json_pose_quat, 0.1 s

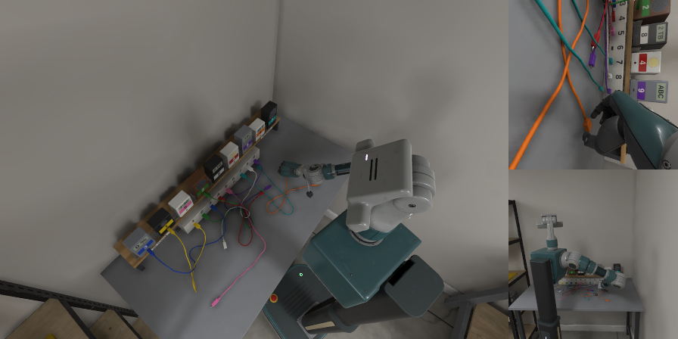R 521 -249 18, 58 -40 -71, 58 81 1, 17, tips 15 25 124, 15 70 125, 6 44 74, -10 40 66, -21 39 60. Base. Camera 41 323 1119, 44 -33 -83, -60 -80 0
{"arm": {"position": [0.521, -0.249, 0.018], "rotation": [0.365, 0.285, 0.879, -0.111], "gripper": 0.017, "thumb": [0.015, 0.025, 0.124], "index": [0.015, 0.070, 0.125], "middle": [0.006, 0.044, 0.074], "ring": [-0.010, 0.040, 0.066], "little": [-0.021, 0.039, 0.060]}, "base": [0.000, 0.000, 0.000]}

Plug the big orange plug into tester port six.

{"arm": {"position": [0.521, -0.247, 0.014], "gripper": 0.014, "thumb": [0.015, 0.027, 0.124], "index": [0.015, 0.068, 0.125], "little": [-0.022, 0.039, 0.060]}}
